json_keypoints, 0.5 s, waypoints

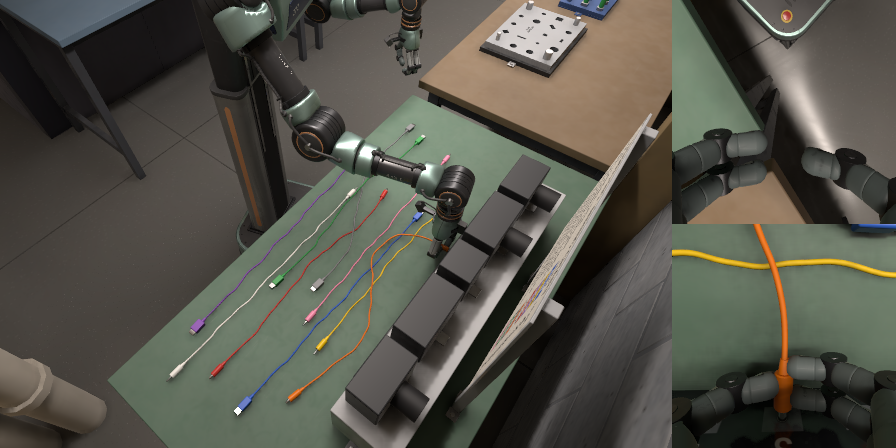R 585 -319 27, 5 1 -100, 28 96 2, 4, tips 0 -12 128, 12 10 130, -12 10 130. L 333 280 90, 0 0 -100, -64 77 0, 23, tips 0 21 129, 12 -19 130, -12 -19 130. Base. Camera 541 -941 954, -20 53 -82, 94 33 -2
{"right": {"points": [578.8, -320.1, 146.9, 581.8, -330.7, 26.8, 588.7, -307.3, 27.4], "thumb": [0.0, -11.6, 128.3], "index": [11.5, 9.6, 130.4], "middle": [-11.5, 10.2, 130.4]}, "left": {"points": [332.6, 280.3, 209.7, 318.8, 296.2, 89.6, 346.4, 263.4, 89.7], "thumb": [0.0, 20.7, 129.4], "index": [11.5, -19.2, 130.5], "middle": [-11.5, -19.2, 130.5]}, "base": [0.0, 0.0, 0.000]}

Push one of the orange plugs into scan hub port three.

{"right": {"points": [593.9, -325.9, 149.7, 597.9, -334.5, 29.6, 603.5, -315.3, 30.1], "thumb": [0.0, 1.0, 120.7], "index": [11.5, -2.3, 123.8], "middle": [-11.5, -1.4, 123.8]}, "left": {"points": [332.3, 280.8, 209.6, 318.4, 296.9, 89.5, 346.3, 263.7, 89.7], "thumb": [0.0, 20.7, 129.1], "index": [11.5, -19.8, 130.6], "middle": [-11.5, -19.8, 130.6]}}
